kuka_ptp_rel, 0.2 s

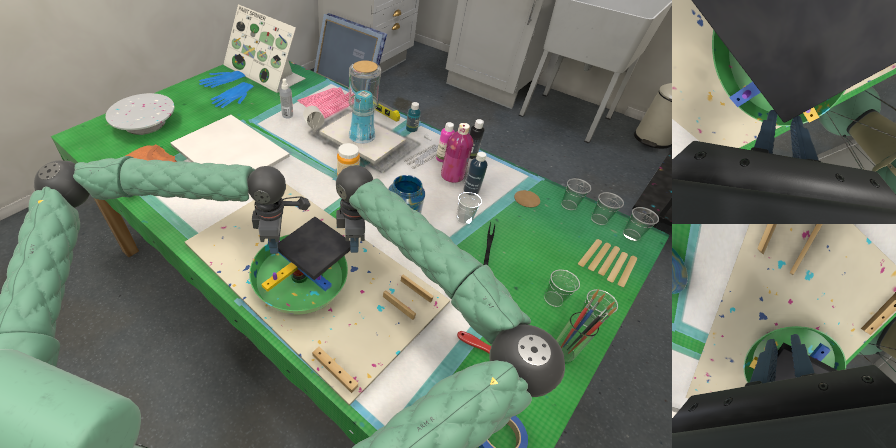R joints 104 40 -93 101 100 -94 128, 781 -143 197, 1 -2 -100, -92 -39 0, 21. L joints 104 35 -91 110 103 -94 9, 694 49 199, 0 2 -100, -92 -40 0, 21. Torso joints 478. Base. Camera 63 -401 1061, 64 28 -72, 39 -92 0

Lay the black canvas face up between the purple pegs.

R: PTP_REL {A1 -0.09, A2 -2.35, A3 0.09, A4 -0.03, A5 0.19, A6 0.39, A7 2.19}
R: GRIP(17.7)
L: PTP_REL {A1 0.11, A2 3.15, A3 -0.12, A4 1.86, A5 -0.01, A6 -0.23, A7 -1.28}
L: GRIP(17.2)
